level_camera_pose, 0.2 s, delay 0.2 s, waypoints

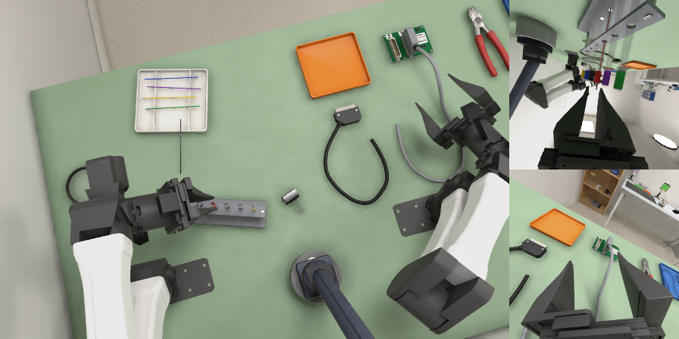R 350 815 330, -41 39 83, 66 -50 56, 75. L -84 795 109, 87 43 25, -28 0 96, 18. Camera 934, 0 98 21, 100 0 0
R588704332459539583566450556075 L479699277587543525472500596018

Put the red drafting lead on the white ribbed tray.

L479699278587543525472501596018
